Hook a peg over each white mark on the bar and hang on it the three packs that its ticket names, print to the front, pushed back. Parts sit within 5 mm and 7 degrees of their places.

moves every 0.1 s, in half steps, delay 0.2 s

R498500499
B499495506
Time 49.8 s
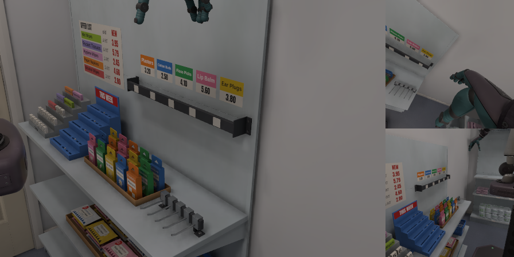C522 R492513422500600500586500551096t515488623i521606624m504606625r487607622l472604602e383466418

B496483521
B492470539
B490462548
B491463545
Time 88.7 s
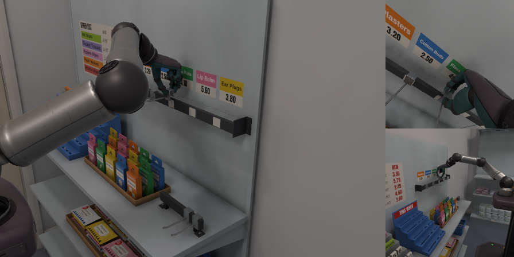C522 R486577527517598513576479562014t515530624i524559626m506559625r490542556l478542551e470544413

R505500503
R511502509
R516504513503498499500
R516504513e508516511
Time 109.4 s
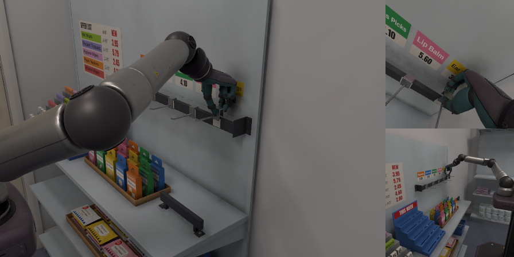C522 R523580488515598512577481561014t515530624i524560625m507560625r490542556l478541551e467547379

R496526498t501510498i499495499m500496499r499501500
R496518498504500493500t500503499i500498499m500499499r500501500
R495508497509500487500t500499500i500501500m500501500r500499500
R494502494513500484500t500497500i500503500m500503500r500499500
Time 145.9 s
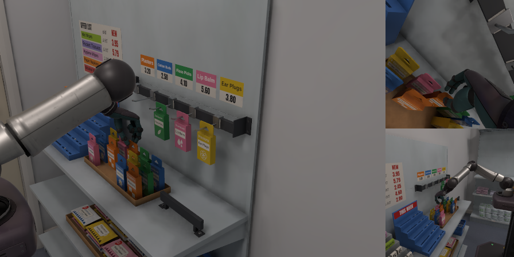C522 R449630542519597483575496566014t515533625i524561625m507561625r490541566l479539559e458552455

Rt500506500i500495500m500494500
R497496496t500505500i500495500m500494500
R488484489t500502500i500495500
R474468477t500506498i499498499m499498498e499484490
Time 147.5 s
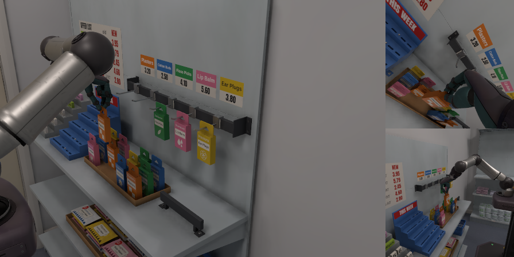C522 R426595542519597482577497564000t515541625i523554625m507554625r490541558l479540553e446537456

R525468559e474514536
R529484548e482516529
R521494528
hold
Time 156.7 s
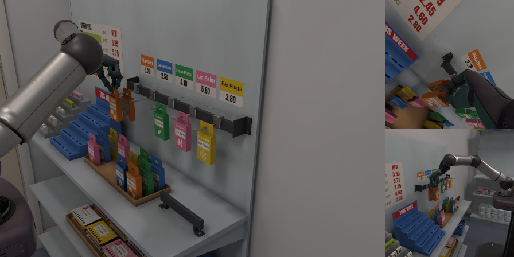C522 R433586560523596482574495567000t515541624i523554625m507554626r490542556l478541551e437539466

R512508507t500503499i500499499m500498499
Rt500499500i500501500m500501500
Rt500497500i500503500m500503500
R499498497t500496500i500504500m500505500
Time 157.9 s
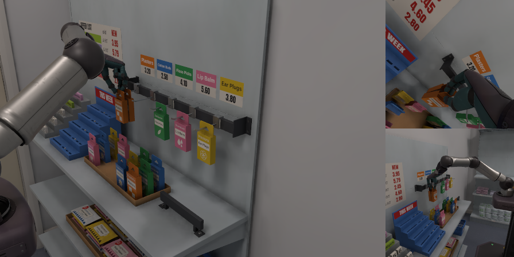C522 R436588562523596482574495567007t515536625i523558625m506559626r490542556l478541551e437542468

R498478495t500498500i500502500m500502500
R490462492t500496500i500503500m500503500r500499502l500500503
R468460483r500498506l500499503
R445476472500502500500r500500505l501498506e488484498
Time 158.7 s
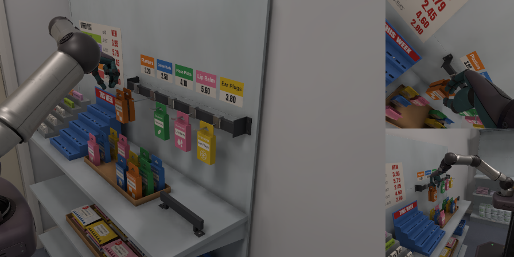C522 R427584558523596482575494566014t515532625i523561625m506561626r490541562l479539557e435539467

R454616493501508503500r500500502e497546535
R459622496501508503500r500500502l500500501e494552536
R460618498501506503500r500500502e491554536
R465610501501506503500e487554536
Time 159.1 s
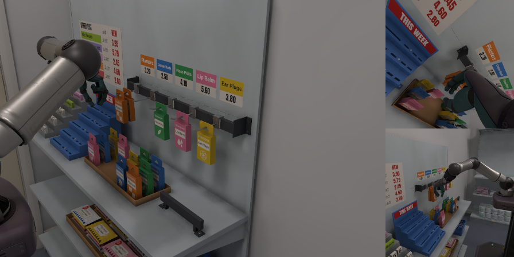C522 R417601556520596482578495562014t515532625i523561625m506561626r490541564l478539559e434544471

R473586503r500499501e488546530
R481564506
R491534504
R495514502
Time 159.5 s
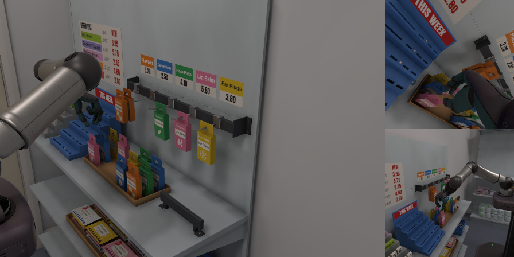C522 R411619557519596481580496560014t515532625i523561625m506561626r490540566l478539559e432552477

hold
hold
hold
R501512498
R502526496
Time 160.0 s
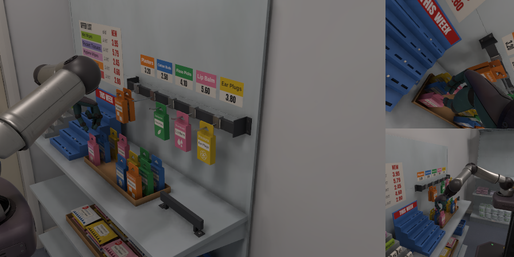C522 R410623558518596481580496560014t515532625i523561625m506561626r490540566l478539559e431555478

R502536496500498500500
R499534497
R499522497
hold
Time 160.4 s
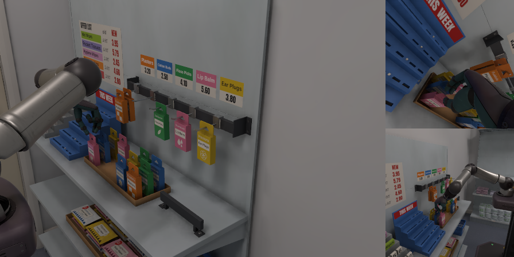C522 R410627558518596481580497560014t515532625i523561625m506561626r490540566l478539559e432556479

hold
Rt500506500i500495500m500494500
hold
Ri500494500m500494500
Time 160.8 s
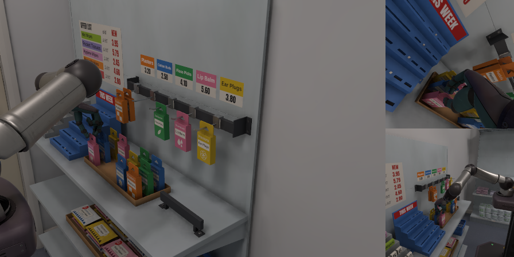C522 R410629558519596481580496561014t515532625i523561625m506561626r490540566l478539559e432557479

Rt500505500i500494500m500494500
R499496497t500505500i500494500m500495500
R499478497t500504500e502496496
R499456497t501505498i499498499m500498498r500500499e501488494
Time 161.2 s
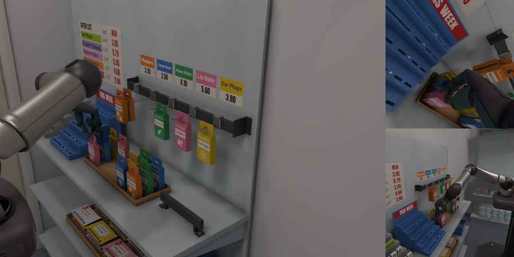C522 R410629558519596481579496561001t515538625i524554626m506554626r490540566l478539559e432557479

R502428496t501510496i499497498m499496497r500500497l501501498e500474488
R503408495t502513494i499496497m499494496e497462485
R508394490t502512496r500500497l501500497e501454478
R516392479t501512496i498493498m500493497r500500497l501500498
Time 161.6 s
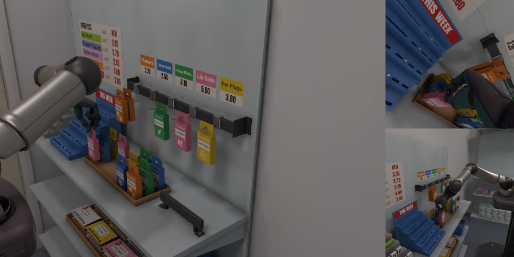C522 R410622558519596481579496561000t515539624i524553626m506553626r490540564l479539558e432555478

R536410456500498500500i498493498l500500498
R558434432r500500497l500500498e555448432
R575454413e571452416
R582466406r500501497l500501498e574458406
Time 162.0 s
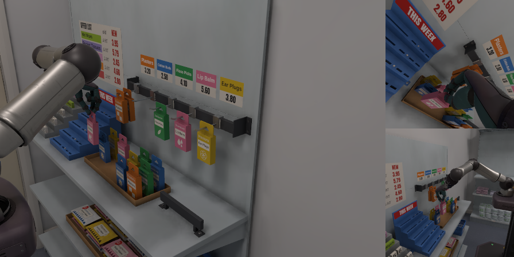C522 R414605554519597482579496561000t515540624i523553626m507553626r490540561l479540556e434546473

R584470402e568458398
R584472402500498500500i499494498r500501497l500501498e562462392
R584472402e557466388
R585472400r500501498l500501498e550470384
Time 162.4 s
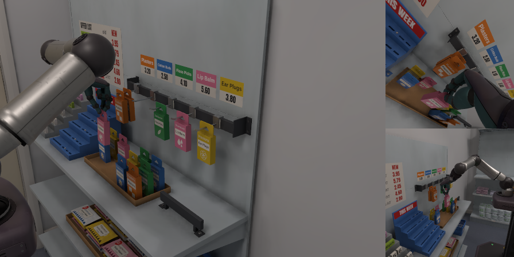C522 R428599538519597482579496561000t515540624i523552626m507553626r490541558l478541553e446538457

R585472400e543472380
R586472401e535476378
R584474402r500502499e530482375
R584474402497498501500e524488374
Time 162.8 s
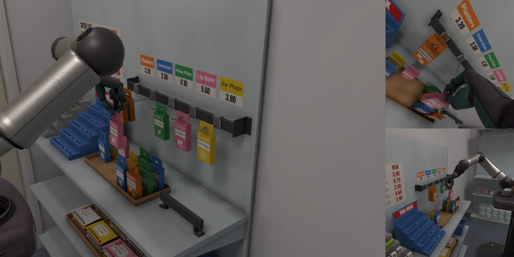C522 R443594521519597483578496562000t515540624i524552626m507553626r490542556l478542551e455532437

R584472402e520496372
R585472403500498500500e513502373
R586474410e510508382
R584476423e506514398
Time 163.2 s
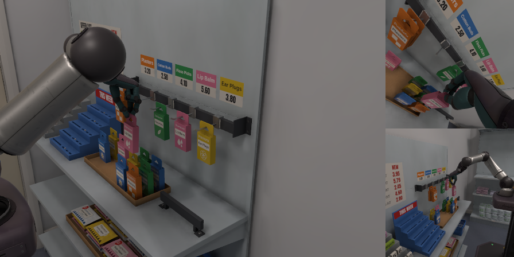C522 R458590505519597482578497563000t515540624i524552626m507553626r490543556l478542551e460530415

R583480450e506516430
R577484476e508518461
R568490496e510516485
R554494505e510512499
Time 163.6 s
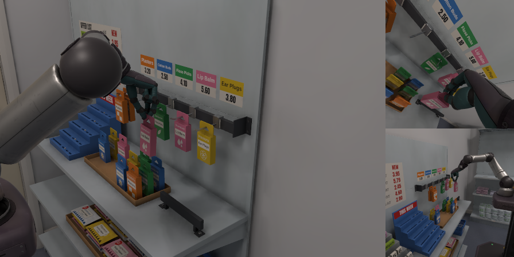C522 R472586493518597483577497563000t515540624i524552626m507553626r490543556l478542551e461532396

R532496504
hold
hold
hold
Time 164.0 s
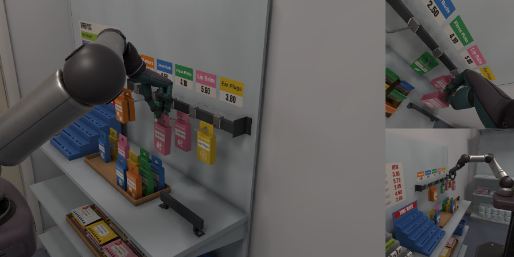C522 R481585493518597482577497563000t515540624i524552626m507553626r490543556l478542551e463534395

R498498499
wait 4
R497498501
hold
hold
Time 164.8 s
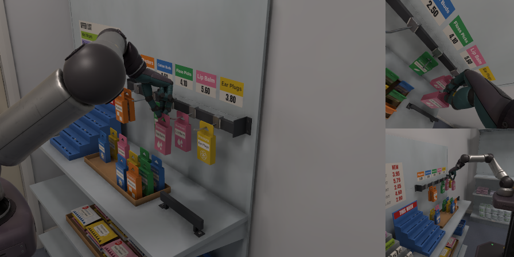C522 R481585494519597482577497563000t515540624i524552626m507553626r490543556l478542551e463534395

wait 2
R504500502500498496500
R510502508503496490500
R517502514503496490500
R520502518504498493500
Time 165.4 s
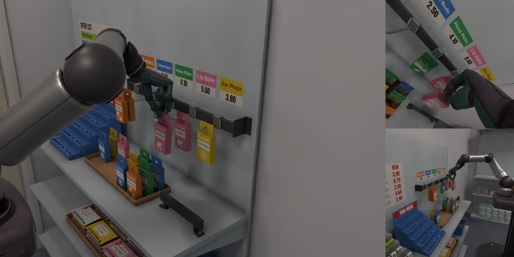C522 R481585494519597483577496563000t515540624i524552626m507553626r490543556l478542551e463534395

R522504519t502512496
R522506519e512514516
R521510516501500498500
R517512514t502509497i499496498m499495498
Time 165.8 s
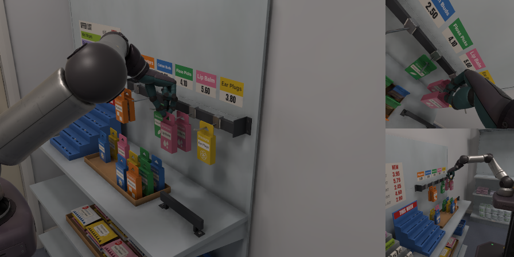C522 R485586497524596484576492564000t515540624i524552626m507553626r490543556l478542551e463534397

R511508509t500503499i500499499m500498499
Rt500499500i500501500m500501500
Rt500497500i500503500m500503500
Rt500495500i500505500m500505500
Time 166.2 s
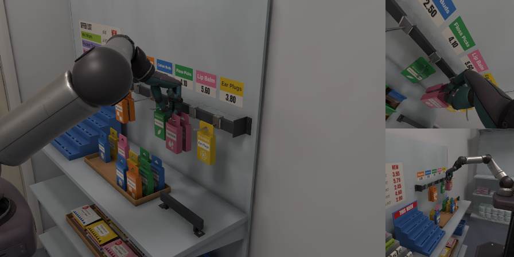C522 R488588500524596485576491564000t515539624i524553625m507553626r490543556l478542551e465536399

hold
Rt500499500i500504500m500504500r500498502l500499502
Rr500498504l501498502
Ri499501500m500501500l501498503
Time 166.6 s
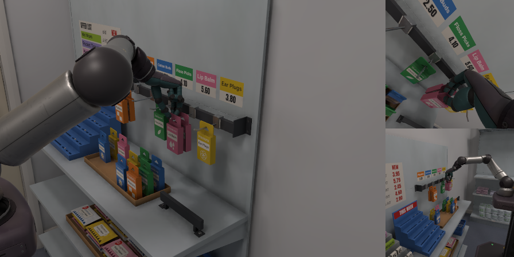C522 R488588500524596485576491564007t515535625i524557625m507557626r490543556l478542551e465536400

Rl501498503
Rr500500502l500500502
hold
Rr500500502l500500501
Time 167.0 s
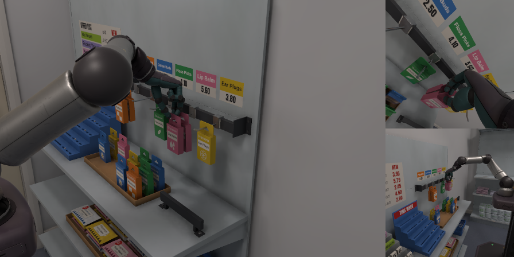C522 R488588500524596485576491564009t515535625i523559625m507559626r490541560l479539555e465536400

Rl500500501
hold
R497488496t500498500i500502500m499502500r500500502l501500502
R496470495
R478462490t500497500r500500502
R450470484499500502500r500500502l500500502e485482490
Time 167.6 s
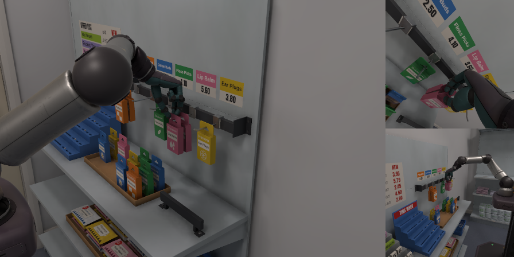C522 R488587500524596485576491564010t515535625i523560625m506560626r490541563l479539557e465536399

R423494478e487484491
R405524477498500504500e490488497
R407560483r500499501e497494510
R420590492498500504500e508506527
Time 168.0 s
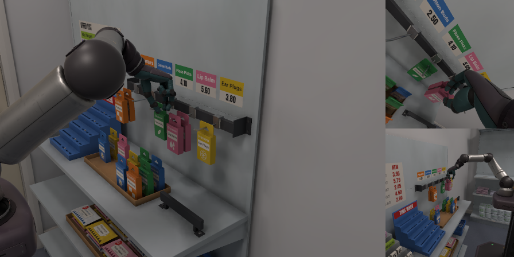C522 R480583497524596485576491564014t515532625i523561625m506561626r490541565l479539559e462533398

R434610500497500505500e516518541
R443620505e521528553
R446620507497500505500e524532561
R449616510e523536565
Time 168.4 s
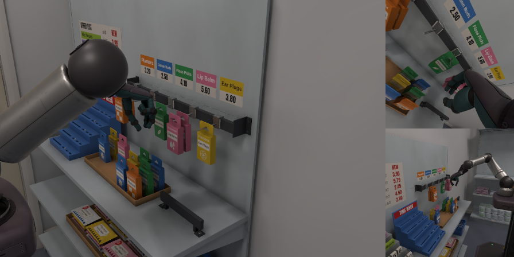C522 R466599496522596483576494564014t515532624i523561625m506561626r491540566l479539559e463533401

R457600513e521536566
R465576515e516532559
R477548513
hold
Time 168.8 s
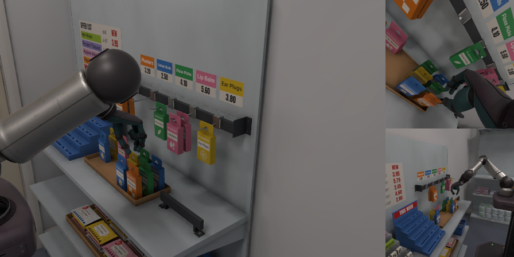C522 R458618499520596482576496565014t515532625i523561625m506561626r491540566l479539559e467539412

hold
hold
hold
hold
R501514498501500503500
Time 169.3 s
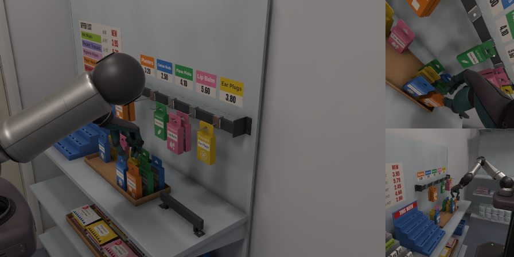C522 R456623500520596482576496565014t515532624i523561625m506561626r491540566l479539559e468542418

R501528498
R501536498
R500534500
R498522499
R499512497
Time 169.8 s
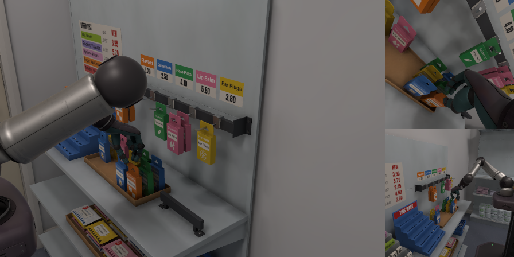C522 R456626500519597482576497564014t515532624i523561625m506561626r491540566l479539559e469543418

hold
Rt500505500i500495500m500494499
hold
Rt500506500i500494500m500494500
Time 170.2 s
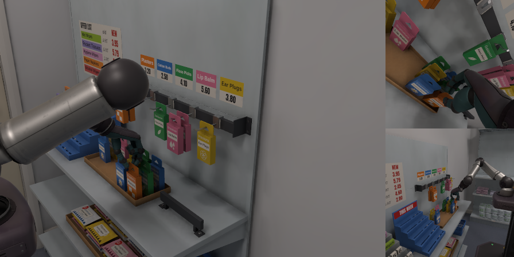C522 R456630500519597483576497565014t515532624i523561625m506561626r491540566l479539559e469545420

Rt500505500i500494500m500495500
Rt500505500i500494500m500495500
Rm500498500
Rt500505498i500498499m500498499
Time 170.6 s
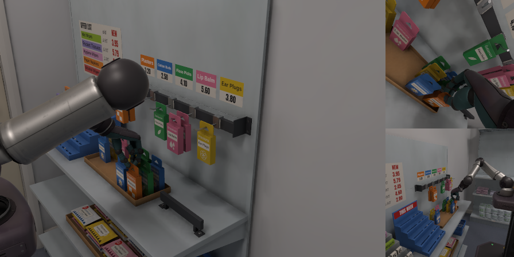C522 R456630500519597483576497565002t515538625i524555626m506554626r491540566l479539559e469545420

Rt501510496i499497498m500497497r500500498l500500498
R499496497t501513495i498495497m500495497r500500497l501500497
R499480497t501512496e499496490
R499458497i499494497m499493497r500500497l501501497e494486483
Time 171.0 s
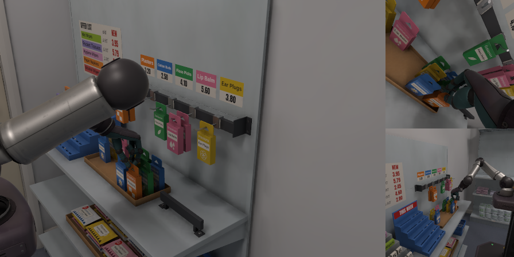C522 R456630500519597482576497565000t515539625i524553626m506553626r491540565l479539559e469545420

R501432498i499494498r500500497e487472474
R500410500l500500498e482460470
R498392499m500494497r499500497l500500498e476454464
R498382499e474454465
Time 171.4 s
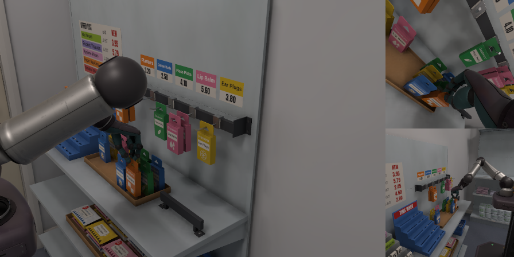C522 R456624500519597482576497564000t515540624i524553625m506553625r491540561l479540555e468543417

R492382507r500501497l500501498e471456477
R484390521e473462499
R465416547e475472541
R447442571r499501499l500501499e473482579
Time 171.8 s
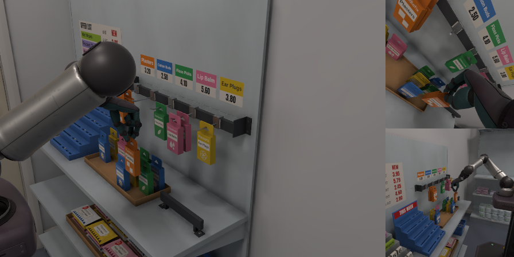C522 R456605501519597483576497564000t515540624i524553625m507553625r490540559l479540553e464535412

R434462591e469490606
R428474597e465498618
R426478601500502500500t502512496r500501499e459504619
R426480601e454508616
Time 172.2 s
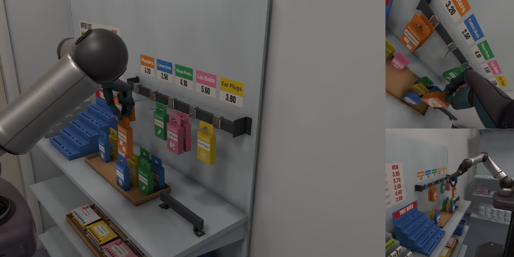C522 R449593511519597482576497565000t515540624i524553625m507553625r490541557l478541552e459531422

R428480602e449514613
R429478600e445518609
R437480598e442520601
R449482593e442524589
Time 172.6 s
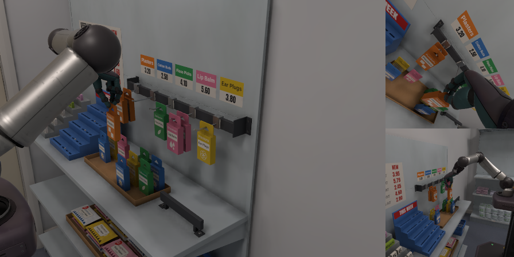C522 R436589529518597482577497564000t515540624i524553626m507553625r490542556l478542551e452532443

R473484586e450526575
R497486576
R514490562
R517494548
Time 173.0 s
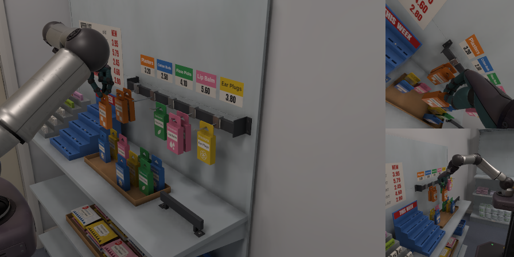C522 R427586546518597482577497564000t515540624i524553626m507553625r490542556l478542551e442536459

R512496527
hold
hold
hold
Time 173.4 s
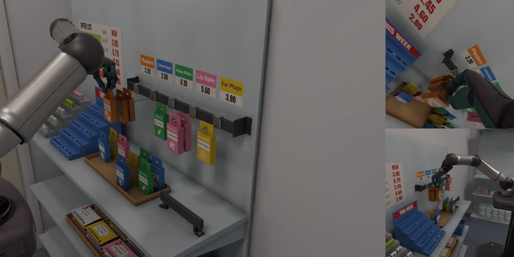C522 R429585556518597482577497564000t515540624i524553626m507553625r490542556l478542551e438539465

hold
hold
hold
hold
